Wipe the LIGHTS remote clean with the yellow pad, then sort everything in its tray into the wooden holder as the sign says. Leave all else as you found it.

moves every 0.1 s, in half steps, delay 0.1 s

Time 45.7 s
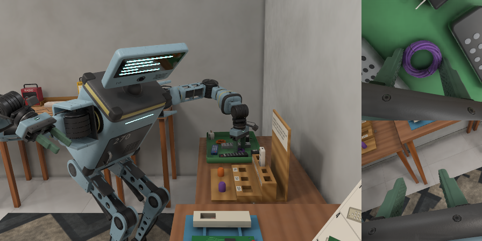C518 R408586465577561479474500404050e311586519 L569660620500600500430500429055e537589688

L494442483
L490444469e514480484
L481456443e524476465
L473468422e535474446
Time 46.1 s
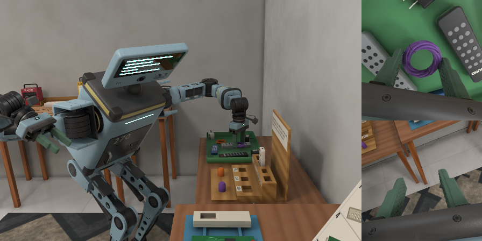C518 R408586465577560479474500404050e311586519 L568650615500600500430500429055e540585685

L466482403e544470421
L461492388
L460496384
L460496384500500500500
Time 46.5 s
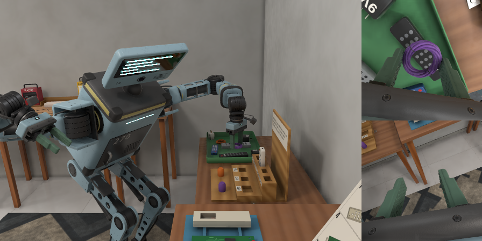C518 R408586464577561479474500404050e311586519 L560646592500600500430500429055e549580665

L460496384e527482382
L460496382e517480381
L460496382e508486384
L460496384e500494385
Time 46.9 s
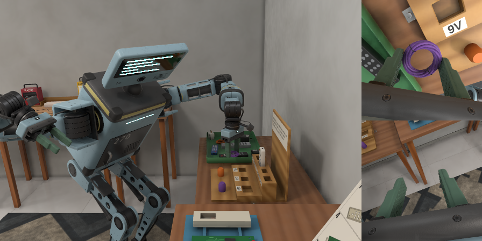C518 R408586464577560479474500404050e311586519 L551645566500600500430500429055e553576639

L460496384e490496382
L462494384
L462496386
L463500393
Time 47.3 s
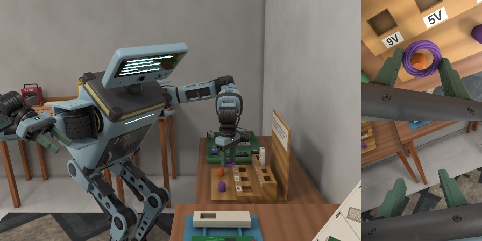C518 R408586464577561479474500404050e311586519 L541644540499600500430500429055e549577613

L469506410e467508411
L476516431e469506428
L485520456e479512455
L493522479
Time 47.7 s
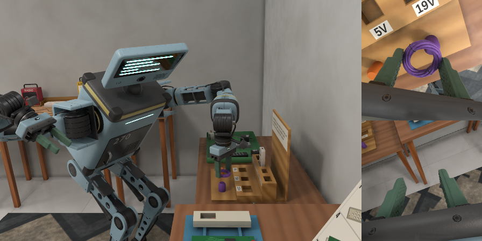C518 R408586464577561479474500404050e311586519 L535647522499600501430500429055e543579597

L499514492
hold
hold
hold
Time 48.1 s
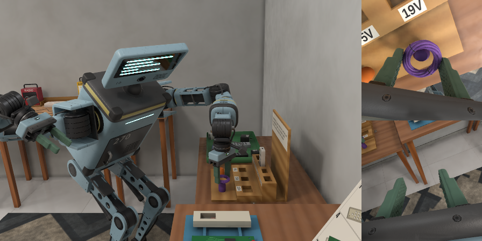C518 R408586465577560479474500404050e311586519 L534649520499600500430499429055e543580596

L500500500500500498500
hold
L498506502500500500500
L500512502
L500518502
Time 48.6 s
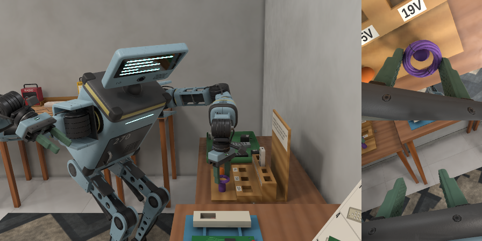C518 R408586465577560479474500404050e311586519 L534650520500600500430500429055e543581596

L500522502
L500532502
L500536500
L500532500
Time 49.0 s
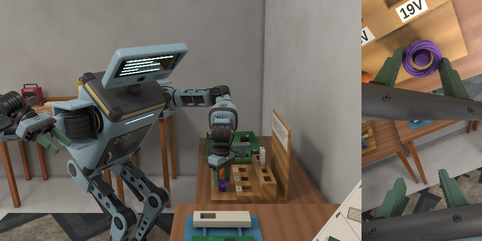C518 R408586465577560479474500404050e311586519 L534656520500600500430500429055e543585595

L500526500
hold
hold
L500500500
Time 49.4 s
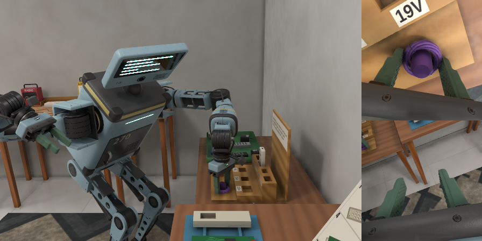C518 R408586464577560479474500404050e311586519 L534660520500600500430500429055e543587595

hold
hold
hold
L500500500500500500510
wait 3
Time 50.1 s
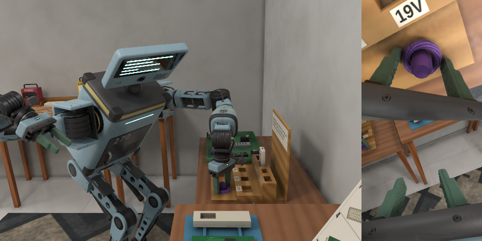C518 R408586465577560479474500404050e311586519 L534660520500600500430500429065e543587595

L500494500
L500486500e500486502
L500474502e501478506
L501460504500500502500e503476508
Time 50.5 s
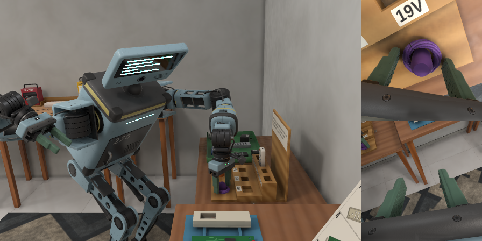C518 R408586464577560479474500404050e311586519 L534658520500600500430500429065e543584595

L508452515500498502506
L514454534501496504500
L523466559501494506500
L534480583503492508500e532486581
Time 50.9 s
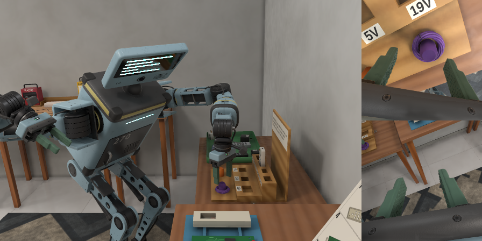C518 R408586464577560479474500404050e311586519 L536649526497600500431498427071e547580604

L542492598505490511500e531490590
L543498606505490511500
L545500610505488511500
L547502611505488511500e514504600
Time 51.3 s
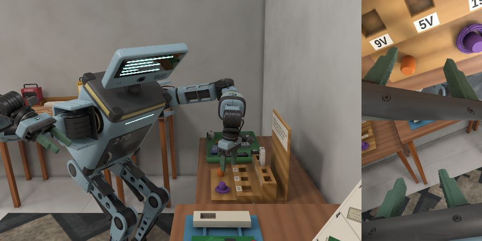C518 R408586464577560479474500403050e311586519 L547647551489599502439495421071e553579626

L547502611507490511500
L545500610507490511500
L545502610507488511500
L547502611507488511500e489506587
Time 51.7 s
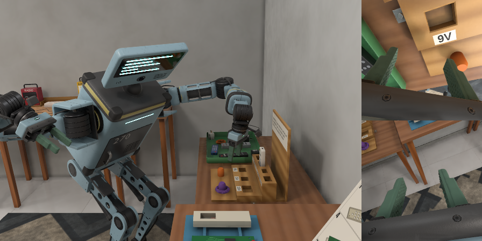C518 R408586464577560479474500404050e311586519 L556647573482598505445494417071e553581648

L547502611507488511500e487506577
L547500611507488511500e483508574
L547500611507490511500e479510570
L545500608507490509500e481510558
